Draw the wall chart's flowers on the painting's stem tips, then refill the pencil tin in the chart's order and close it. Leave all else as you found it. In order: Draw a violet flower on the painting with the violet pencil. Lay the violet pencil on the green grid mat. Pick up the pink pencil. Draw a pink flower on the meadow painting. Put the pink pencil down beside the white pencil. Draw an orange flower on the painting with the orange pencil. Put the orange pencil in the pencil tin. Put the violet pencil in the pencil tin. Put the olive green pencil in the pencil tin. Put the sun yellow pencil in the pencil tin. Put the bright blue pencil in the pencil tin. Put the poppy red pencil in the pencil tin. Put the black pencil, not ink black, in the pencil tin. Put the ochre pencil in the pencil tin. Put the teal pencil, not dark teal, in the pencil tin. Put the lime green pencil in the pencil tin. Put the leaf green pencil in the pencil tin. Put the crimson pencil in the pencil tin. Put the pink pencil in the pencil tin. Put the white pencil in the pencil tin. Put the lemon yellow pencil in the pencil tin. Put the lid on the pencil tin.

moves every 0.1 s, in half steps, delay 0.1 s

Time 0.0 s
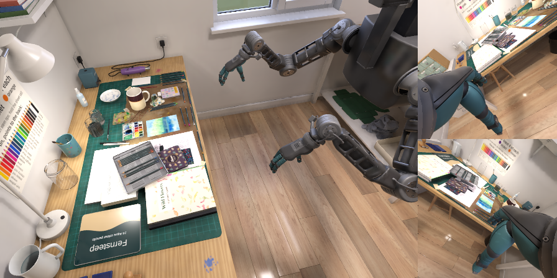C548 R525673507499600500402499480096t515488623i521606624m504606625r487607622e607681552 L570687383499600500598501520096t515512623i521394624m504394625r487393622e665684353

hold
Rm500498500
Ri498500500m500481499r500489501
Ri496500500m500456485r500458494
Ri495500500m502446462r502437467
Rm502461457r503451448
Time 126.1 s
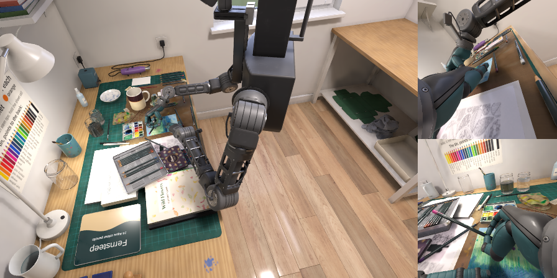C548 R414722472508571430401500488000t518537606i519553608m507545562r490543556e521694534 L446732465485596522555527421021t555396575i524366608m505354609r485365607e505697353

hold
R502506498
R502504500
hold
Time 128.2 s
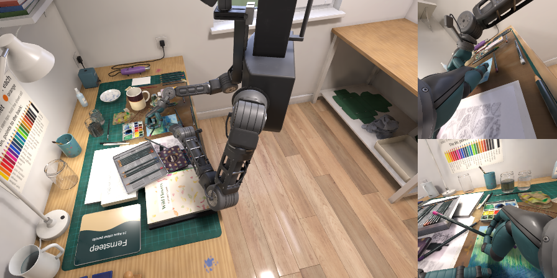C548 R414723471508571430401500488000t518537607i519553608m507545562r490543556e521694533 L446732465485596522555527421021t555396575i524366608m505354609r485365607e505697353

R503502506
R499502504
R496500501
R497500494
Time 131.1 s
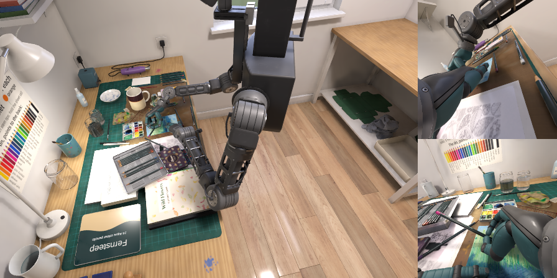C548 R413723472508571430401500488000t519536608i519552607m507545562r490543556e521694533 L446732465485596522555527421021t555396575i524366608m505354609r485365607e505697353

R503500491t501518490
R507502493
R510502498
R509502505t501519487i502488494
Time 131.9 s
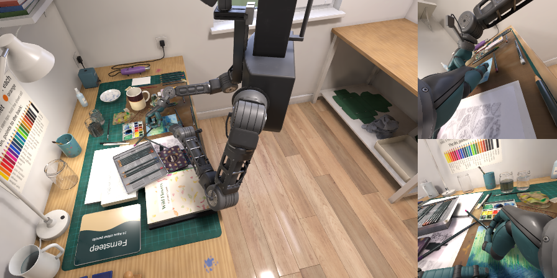C548 R413723472508571430401500488000t518540606i520549606m507545562r490543556e521694533 L446732465485596522555527421021t555396575i524366608m505354609r485365607e505697353

R500502490t502517489i503486490
R509500493t502514491i503489492m500501499r500501499
R512500500t501510494i502493495m500501498r500501498
R509502507t500505496i501497498m500501497r500501498
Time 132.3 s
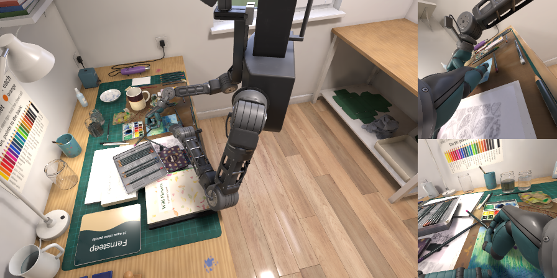C548 R414723471508571430401500488000t518540606i520549606m507546561r490544555e521694533 L446732465485596522555527421021t555396575i524366608m505354609r485365607e505697353

R501502508t500500498i500502500r500501498
R497502507t500500499m500499502r500499502
R492500499m500498505r500498504
R495500491t500501499m500498506r500498505
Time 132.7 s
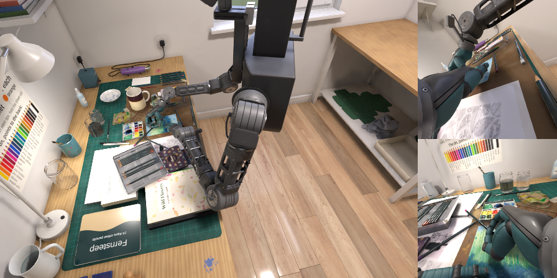C548 R413723472508571430401500488000t517539606i520551606m507545562r490543556e521694533 L446732465485596522555527421021t555396575i524366608m505354609r485365607e505697353

R502500488t501504497i501497499m500499505r500499504
R511502492t502511493i502491495
R512502500t502512493i502490494m500501499r500501498
R511500506t501507496i501495497m500500497
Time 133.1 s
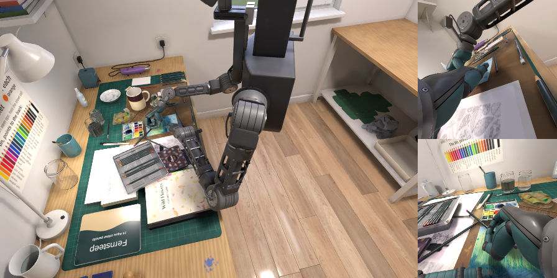C548 R414723471508571430401500488000t518540605i520550606m507544566r490542558e521694533 L446732465485596522555527421021t555396575i524366608m505354609r485365607e505697353

R502500510t500501499i501500500m500500497
R495502509t500499500i500501501m500501498r500501498
R490502500m500501501r500500501
R493502491m500500502r500499502
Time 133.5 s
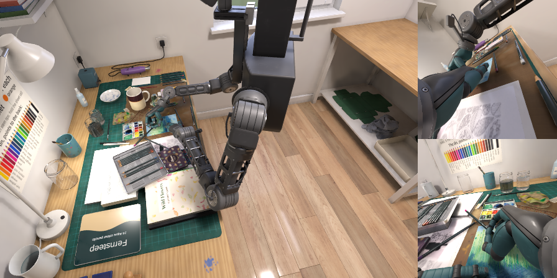C548 R413723472508571430401500488000t517539605i520552607m507545564r490543556e521694533 L446732465485596522555527421021t555396575i524366608m505354609r485365607e505697353

R502500488t501504498i501498498m500499504r500498503
R511500490t502510494i502492494m500499502r500499502
R514502500t503516490i503487490m499500500r500501500
R511500508t502511493i503491494m500500497r500501497
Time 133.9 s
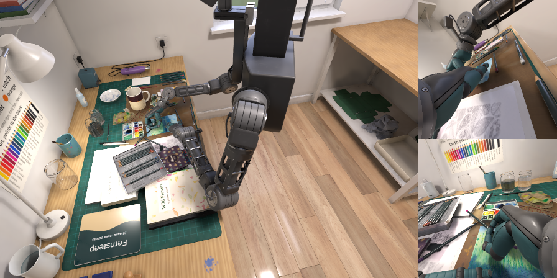C548 R414723471508571430401500488000t518540604i520551606m506544567r490542559e521694533 L446732465485596522555527421021t555396575i524366608m505354609r485365607e505697353

R504500510t501506496i502495497
R495502505t500501499i501499500m500500497r500501498
R494502499t500499500i500502501m500501498r500501498
R497502494t500498500m500501500r500500501
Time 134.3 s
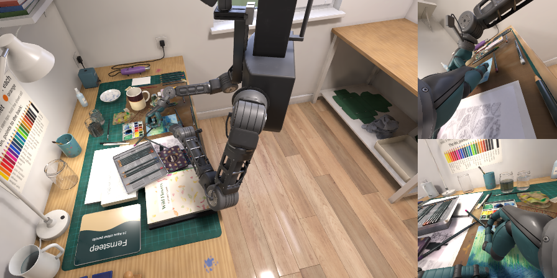C548 R413723472508571430401500488000t518540605i521551606m506544563r490543556e521694533 L446732465485596522555527421021t555396575i524366608m505354609r485365607e505697353

R503500491t500499500m500500503r500499502
Rt501506497i501494497m500499504r500498504
R506500499t502513492i502488492r500499502
Rt502515491i502487491m500500499r500500499
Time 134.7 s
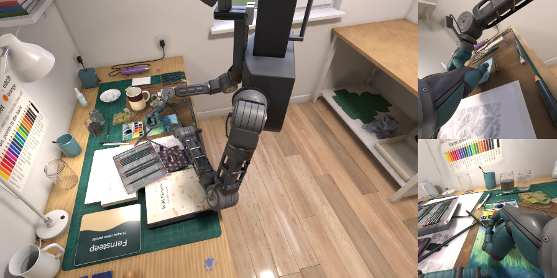C548 R413723471508571430401500488000t518541604i521550606m506544566r490541559e521694533 L446732465485596522555527421021t555396575i524366608m505354609r485365607e505697353

R503502504t501510494i501491494m500500497r500501497
Rt502505497i502495497
R500500500t501500500i501500500m500500497r500501498
R499500496t500498501i499502501m500501498
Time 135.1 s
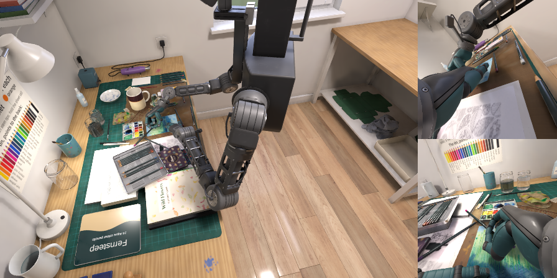C548 R413723472508571430401500488000t518540604i523550606m507544563r490543556e521694533 L446732465485596522555527421021t555396575i524366608m505354609r485365607e505697353

R502502498m500501501r500500501
R506502499m500500503r500499503
R506498501t501506497i501495497m500499504r500499504
R504494499t502513493i503488492r500499502
